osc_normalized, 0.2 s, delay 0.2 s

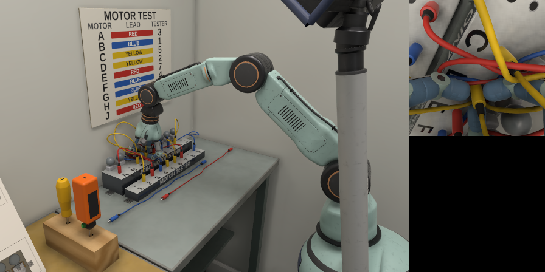R 628 47 72, 20 -4 -98, 98 1 19, 16, tips 0 -16 132, 13 8 131, -14 8 131. Base. Camera -106 853 587, 48 -79 -37, -85 -53 3

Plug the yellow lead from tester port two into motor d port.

[-0.033, 0.002, 0.109, -0.005, 0.019, -0.067, 0.56, 0.000, 0.000, 0.000, 0.000, 0.000, 0.000, 0.000, 0.000, 0.000, 0.000, 0.000, 0.000]
